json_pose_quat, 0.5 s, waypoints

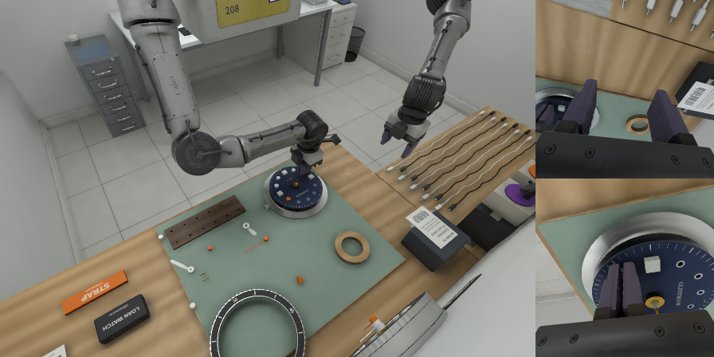R 294 46 66, 0 0 -100, 100 0 0, 3. L 451 247 191, 0 0 -100, 100 9 0, 60. Base. Camera 736 -409 756, -52 37 -77, 56 83 2
{"right": {"position": [0.294, 0.046, 0.066], "rotation": [0.002, 0.708, 0.706, -0.001], "gripper": 0.003}, "left": {"position": [0.451, 0.247, 0.191], "rotation": [0.003, -0.676, -0.737, -0.001], "gripper": 0.060}, "base": [0.000, 0.000, 0.000]}

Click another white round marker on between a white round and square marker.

{"right": {"rotation": [0.003, 0.709, 0.705, -0.001], "gripper": 0.007}, "left": {"position": [0.450, 0.248, 0.191]}}
